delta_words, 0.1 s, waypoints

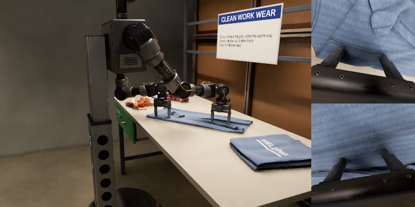R 401 505 1493, 0 100 -1, 86 0 -51, 90. L 40 501 1628, 0 100 0, 86 0 -51, 90. Base. Camera 1340, 0 24 97, 100 1 0

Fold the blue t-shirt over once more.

R down 1 away 3 ccw 1 L left 2 down 1 near 3 ccw 1 B501500500
